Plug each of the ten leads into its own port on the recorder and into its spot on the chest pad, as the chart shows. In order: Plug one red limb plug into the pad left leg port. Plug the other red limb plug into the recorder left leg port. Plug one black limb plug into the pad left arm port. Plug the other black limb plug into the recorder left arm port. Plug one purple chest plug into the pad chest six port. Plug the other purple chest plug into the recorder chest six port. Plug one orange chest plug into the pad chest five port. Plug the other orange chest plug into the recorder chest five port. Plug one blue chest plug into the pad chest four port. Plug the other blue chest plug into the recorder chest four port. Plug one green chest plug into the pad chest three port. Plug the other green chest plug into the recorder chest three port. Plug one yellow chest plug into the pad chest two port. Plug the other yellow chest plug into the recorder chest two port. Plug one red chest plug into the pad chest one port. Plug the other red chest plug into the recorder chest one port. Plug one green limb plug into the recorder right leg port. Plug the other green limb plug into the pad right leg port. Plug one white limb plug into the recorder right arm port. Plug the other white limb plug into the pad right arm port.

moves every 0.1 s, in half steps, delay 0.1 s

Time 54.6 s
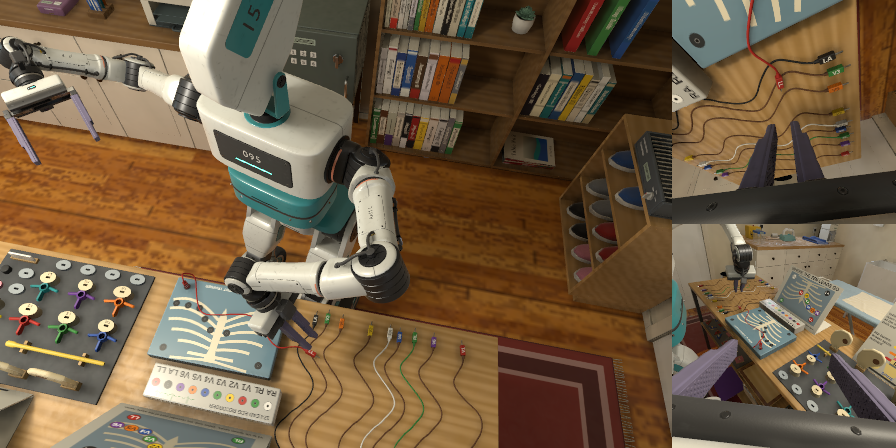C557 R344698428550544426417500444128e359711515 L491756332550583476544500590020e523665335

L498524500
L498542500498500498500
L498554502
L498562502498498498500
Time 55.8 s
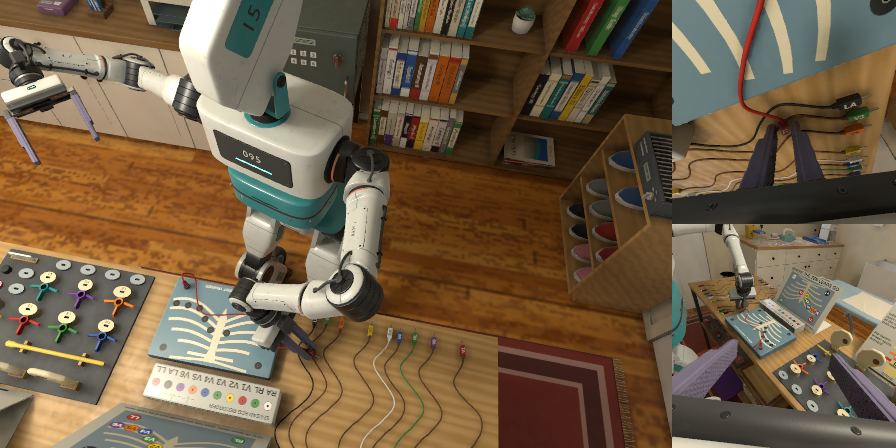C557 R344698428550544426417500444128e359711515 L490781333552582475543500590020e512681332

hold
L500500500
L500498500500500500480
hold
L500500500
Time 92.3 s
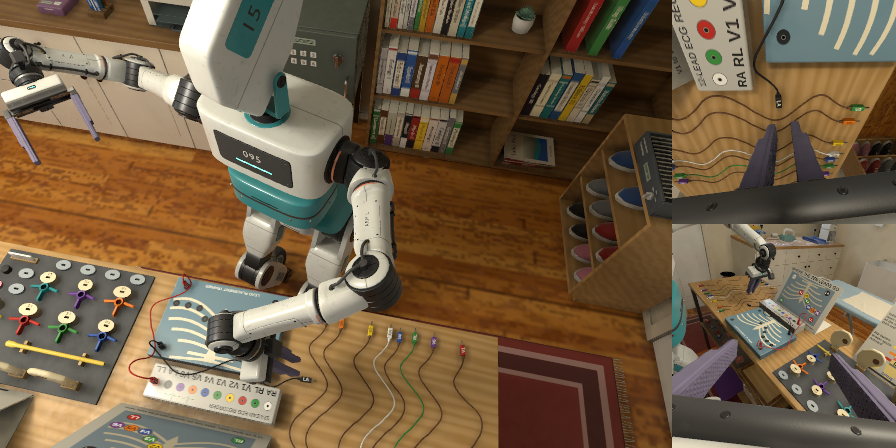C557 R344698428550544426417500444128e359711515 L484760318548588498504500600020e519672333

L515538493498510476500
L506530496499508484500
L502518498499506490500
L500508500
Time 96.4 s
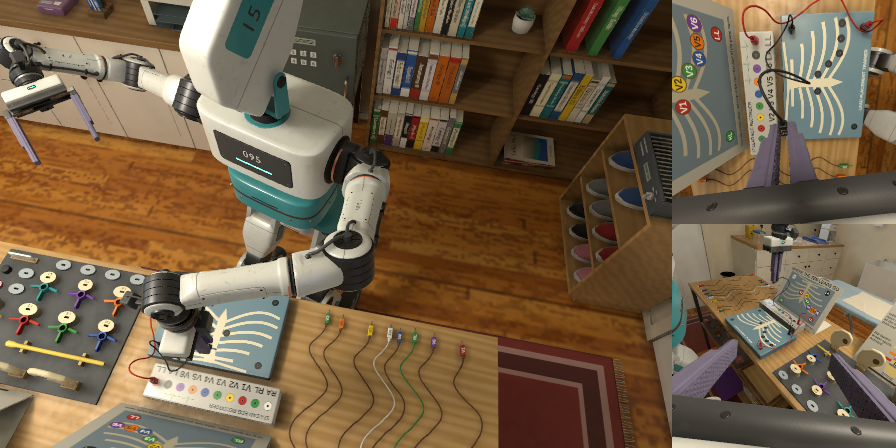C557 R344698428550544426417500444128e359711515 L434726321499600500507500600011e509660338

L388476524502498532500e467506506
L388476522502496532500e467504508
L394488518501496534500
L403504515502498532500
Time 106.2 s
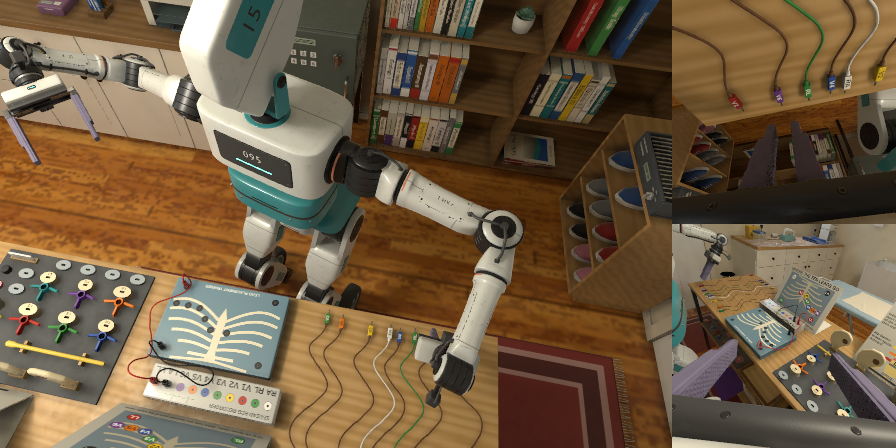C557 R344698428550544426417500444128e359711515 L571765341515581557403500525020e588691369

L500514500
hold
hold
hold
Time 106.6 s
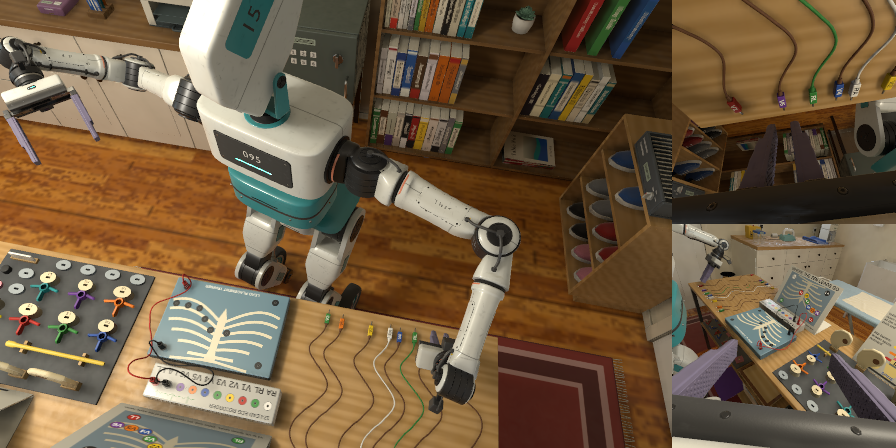C557 R344698428550544426417500444128e359711515 L571768341514579560402500522020e586691367

L498510502504500500500
L498524502510498499500
L500540500514496497500
L500548500514496497500
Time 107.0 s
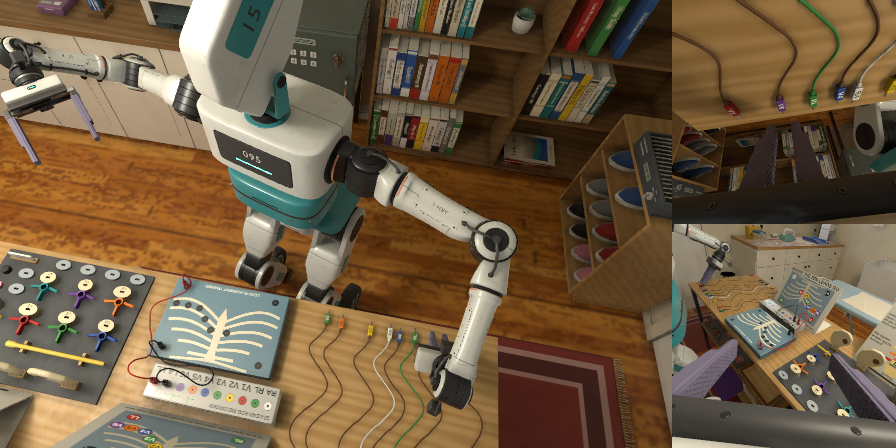C557 R344698428550544426417500444128e359711515 L571772341514576564402500521020e585691364

L500544502510498499500
L500534502504498500500
L500524500
L500516498
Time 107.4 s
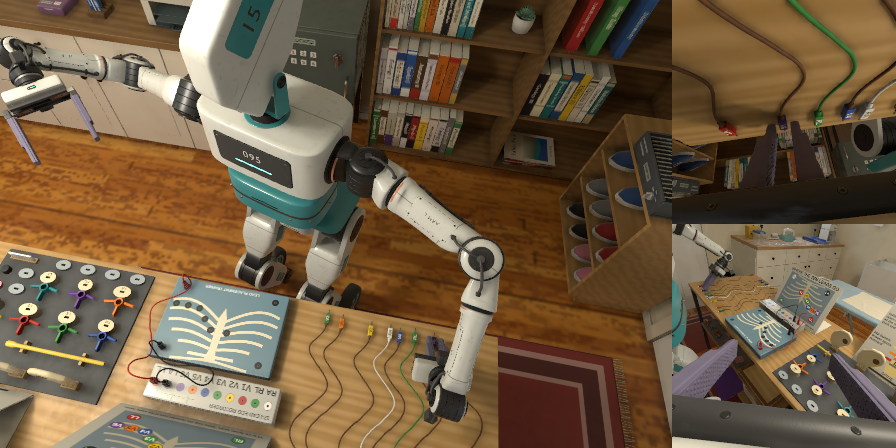C557 R344698428550544426417500444128e359711515 L571781341513571569402499519020e578692356

L498508500
hold
L500500500
L500500498500500500480
hold
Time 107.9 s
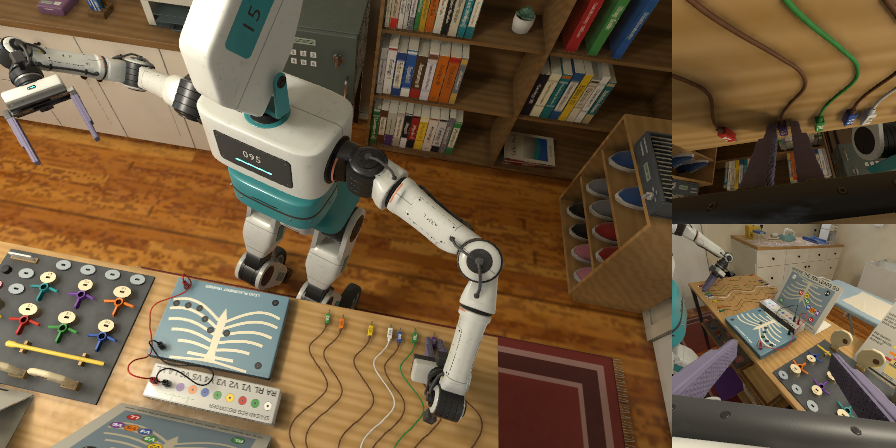C557 R344698428550544426417500444128e359711515 L571782341513571569402499519020e578693356

L500500500
hold
hold
hold
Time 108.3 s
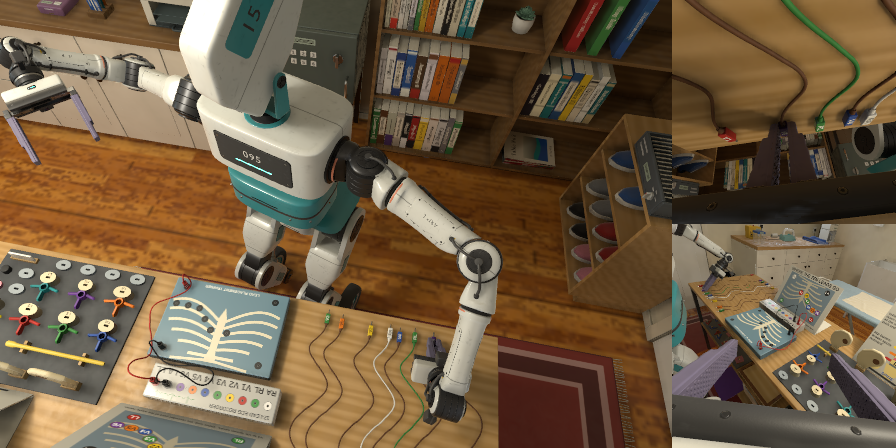C557 R344698428550544426417500444128e359711515 L571782341513571569402499519011e577693355

L502490502
L502474506
L501454512
L503436516
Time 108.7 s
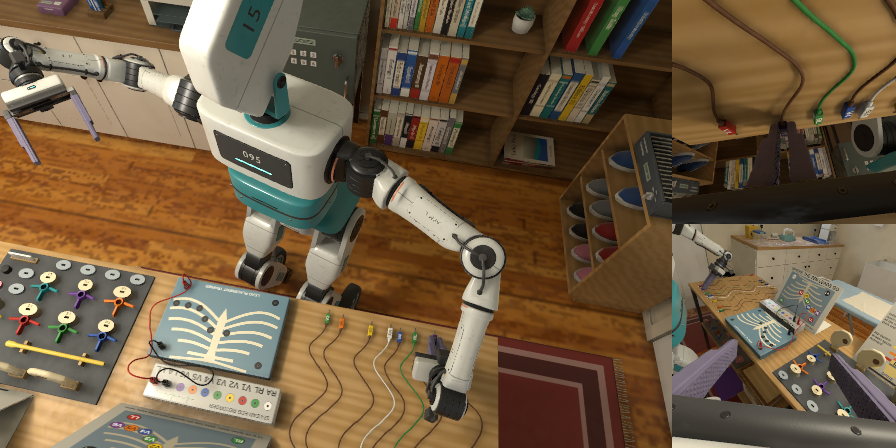C557 R344698428550544426417500444128e359711515 L571778342513571569402500519011e579692357

L501422512496502500500
L499422508494504502500
L498448504496504502500
L496476500498502502500
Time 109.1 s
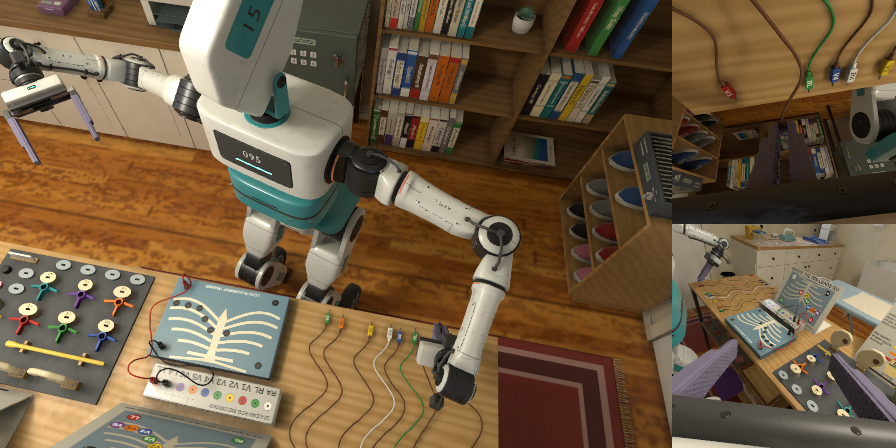C557 R344698428550544426417500444128e359711515 L571763344514575565402500521011e586691367

L498486496496502502500
L498486496494502502500
L498486496496502502500e505498508
L498486496496502502500e504496506
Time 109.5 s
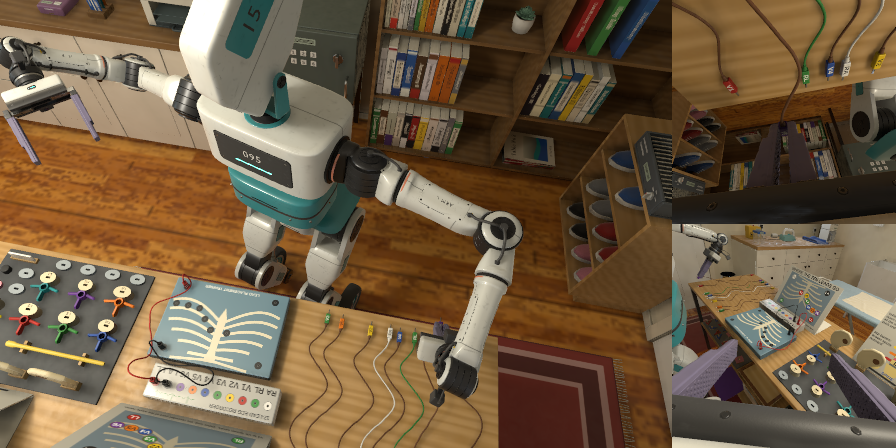C557 R344698428550544426417500444128e359711515 L571759344514577562403499522011e588691370

L498486496496502500500e504496506
L496486496496502500500
L496486496496502502500
L498486496494504502500
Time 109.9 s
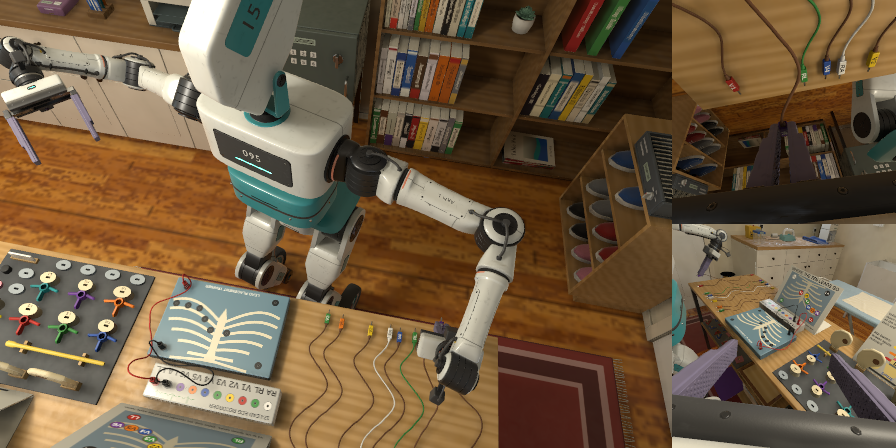C557 R344698428550544426417500444128e359711515 L570756343514579559403500524011e589689371

Re500500502 L493470485486506503500e505472512
Re500498502 L488450473475510506500e508462521
L481432462467516510500
L477418456461518513500
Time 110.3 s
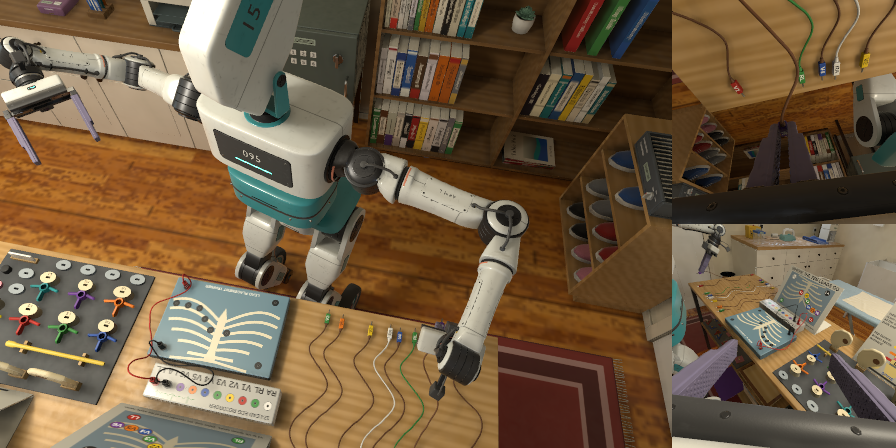C557 R344698428550544426417500444128e359711515 L569751340514585550404499529011e590686373

L479426462465514513500
L481436464469512514500
L481438464471514514500e506476525
L480436466471514514500e504466526
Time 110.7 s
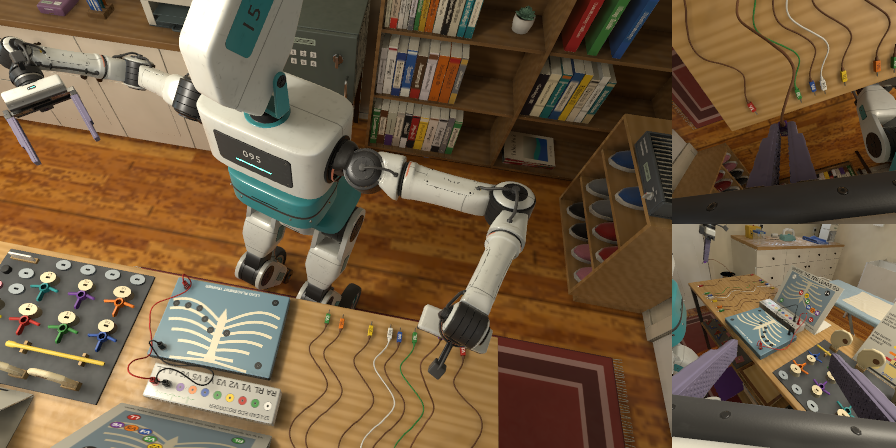C557 R344698428550544426417500444128e359710515 L564734331510597524408500540011e593680380

L480430468473512512500e504464528
L478424468475510512500e499466518
L478420468479510512500e493464508
L478414470483508511500e488454501
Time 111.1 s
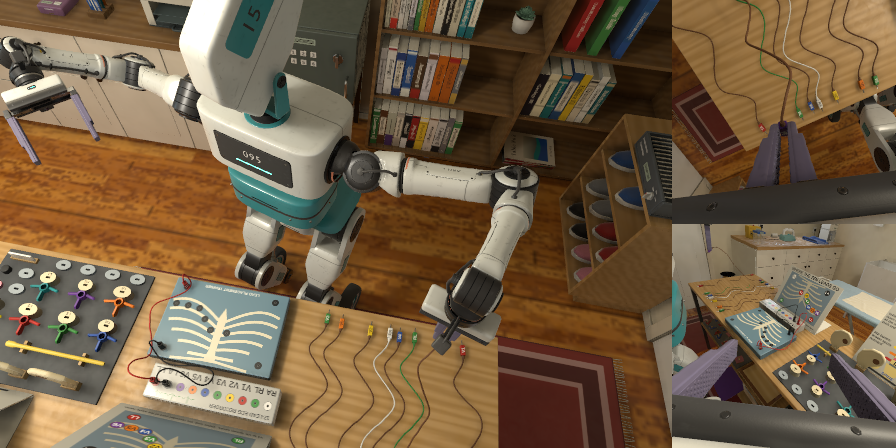C557 R344698428550544426417500444128e359711515 L560718324502600503413500548011e593673385

L476408470487506509500e480436500
L474404470487506507500e471416508
L472402470487506507500e467422506
L474400470485506509500e468440498
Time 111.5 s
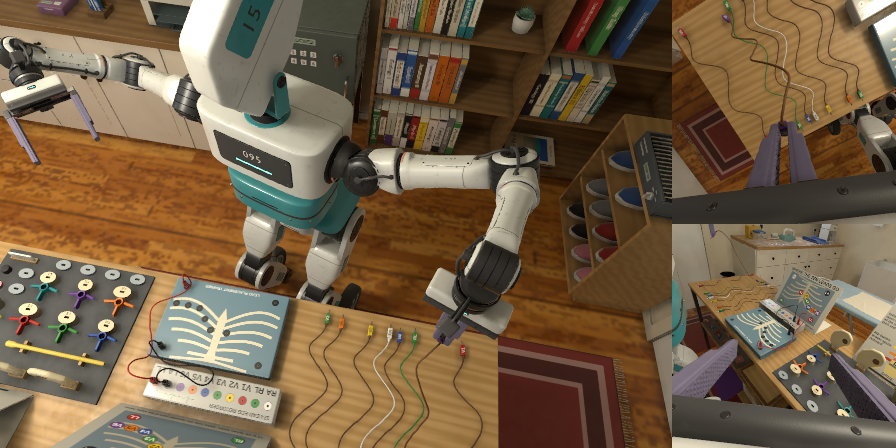C557 R344698428550544426417500444128e359711515 L554698318496600494415500553011e589659385

L476402470487506509500
L476404470487506509500
L474404470487506507500
L474406472487506507500
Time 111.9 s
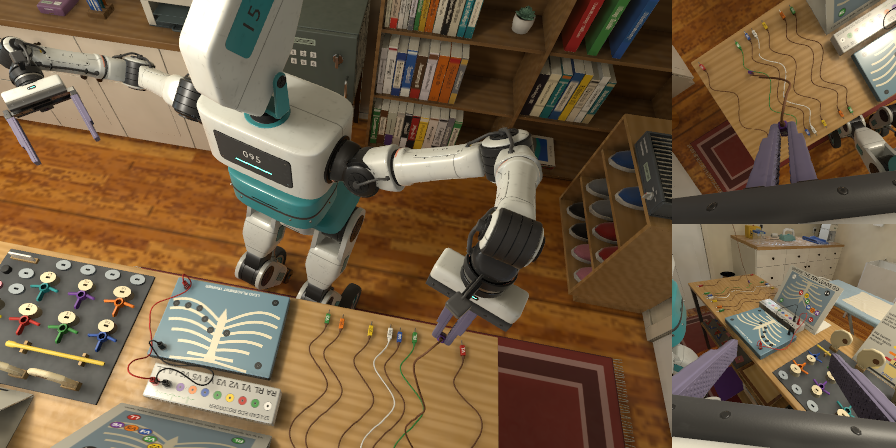C557 R344698428550544426417500444128e359711515 L549676311489598485418500557011e581646384

L467418481489504507500
L460434493489504507500
L449458508489504507500
L438480521491504507500
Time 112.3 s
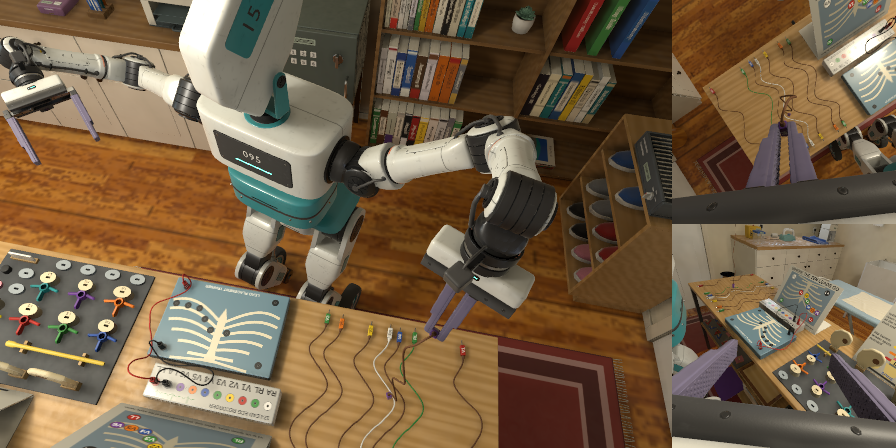C557 R344698428550544426417500444128e359711515 L541659308484596478420500560011e572637382

L429496531493504508500
L425502536494504506500
L425506538494504506500
L425506538494504506500
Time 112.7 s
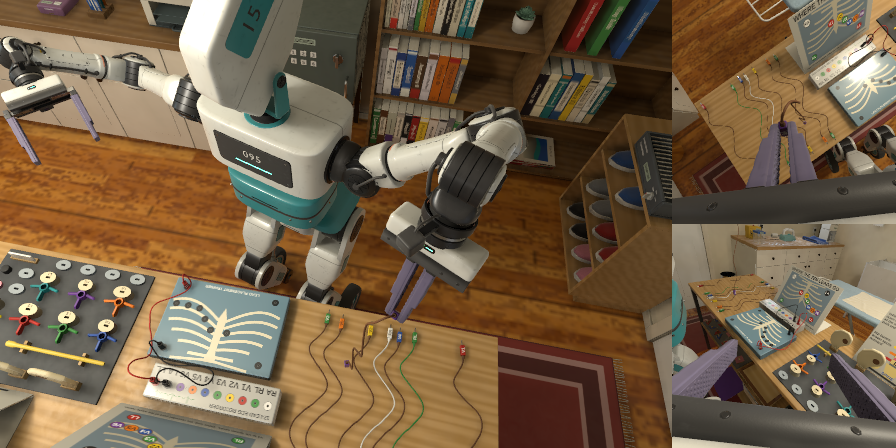C557 R344698428550544426417500444128e359711515 L525659315479594473422501562011e573635387

L431506537495504508500
L439504532496504506500
L456502523
L471502514498502504500
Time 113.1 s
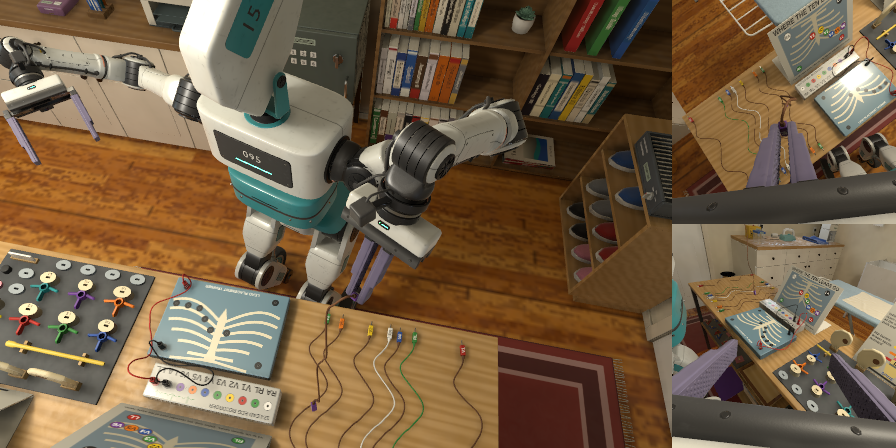C557 R344698428550544426417500444128e359711515 L511660322475592469423501564011e573634390

L485502507
hold
L500500500
hold
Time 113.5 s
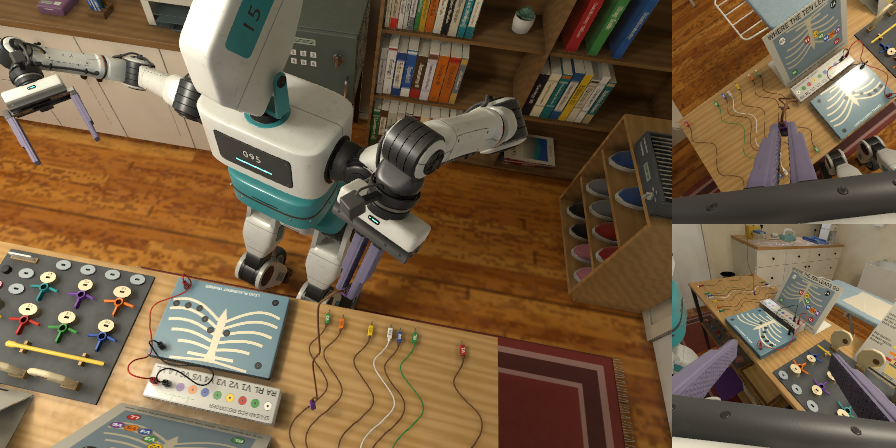C557 R344698428550544426417500444128e359711515 L508660324474591469424500565011e573634391

hold
hold
hold
hold
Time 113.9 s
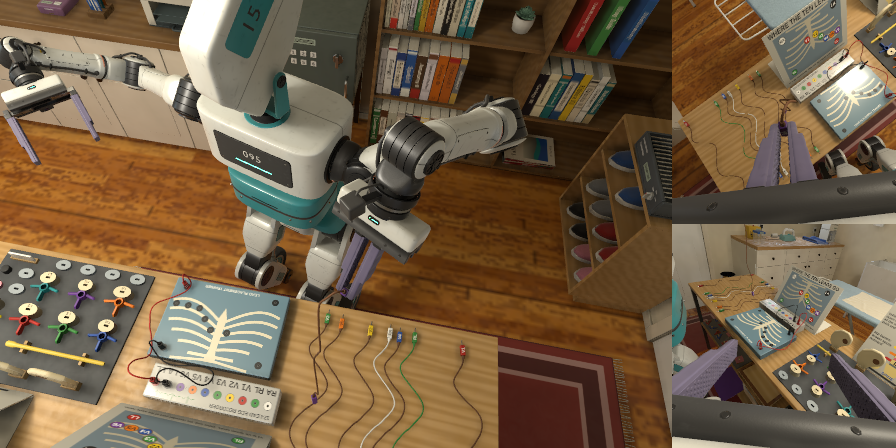C557 R344698428550544426417500444128e359711515 L508660324474591469424500565011e573634391

hold
hold
hold
hold
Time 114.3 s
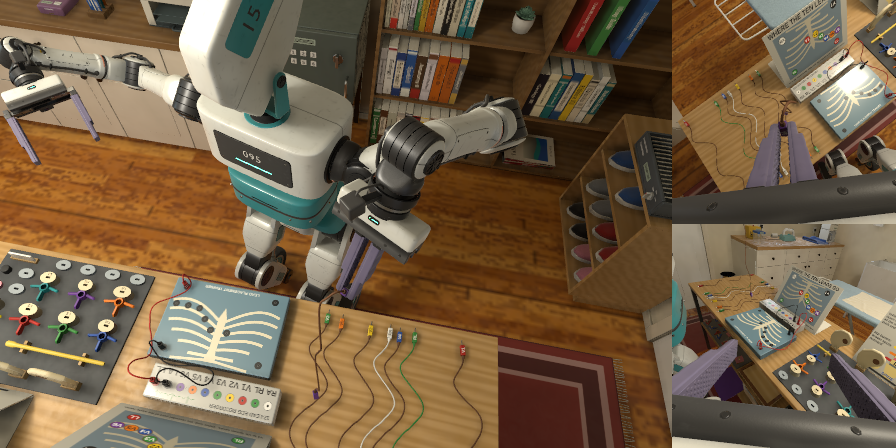C557 R344698428550544426417500444128e359711515 L508660324474591469424500565011e573634391

hold
hold
hold
hold
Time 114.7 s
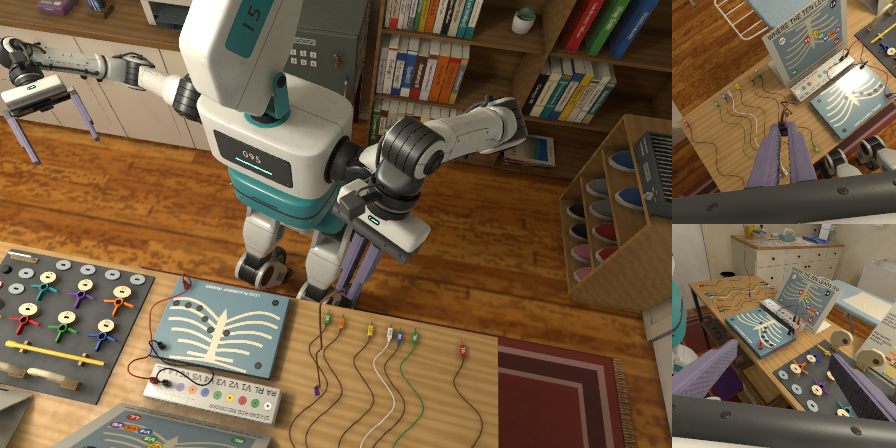C557 R344698428550544426417500444128e359711515 L508660324474591469424500565011e573634391

hold
hold
hold
hold
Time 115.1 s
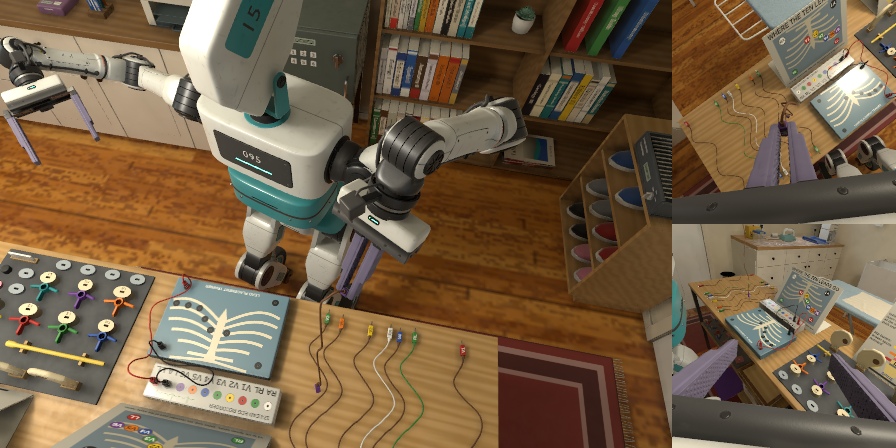C557 R344698428550544426417500444128e359711515 L508660324474591469424500565011e573634391

hold
hold
hold
hold
